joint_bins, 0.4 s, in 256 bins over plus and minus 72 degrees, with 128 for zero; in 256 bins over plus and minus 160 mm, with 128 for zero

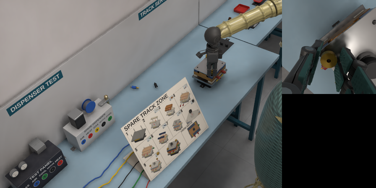R joints 121 67 58 126 -82 -81 -153, 580 -322 130, -1 0 -100, 47 -88 0, 32. Torso joints 643. Base. Camera -48 1008 1440, 46 -54 -70, -82 -57 -11

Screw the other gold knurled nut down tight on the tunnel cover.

128 128 128 128 128 128 129 42 128 128 128 128
